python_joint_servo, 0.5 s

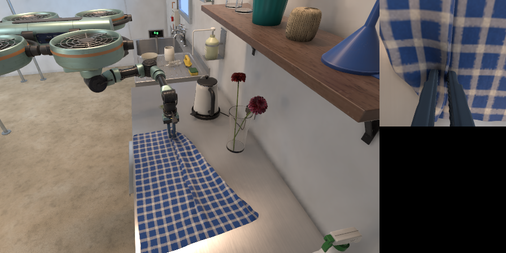R joints -24 91 95 107 90 85 4, 412 -202 16, 0 -1 -100, -100 -3 0, 13. Torso joints 561. Camera 310 -1120 784, 17 77 -61, 98 -22 -1
arm.servo_j([-0.412, 1.594, 1.657, 1.871, 1.578, 1.476, 0.078])
arm.gripper.move(0.013)
torso.move(0.561)

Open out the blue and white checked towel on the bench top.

arm.servo_j([-0.406, 1.594, 1.659, 1.841, 1.576, 1.477, 0.102])
arm.gripper.move(0.008)
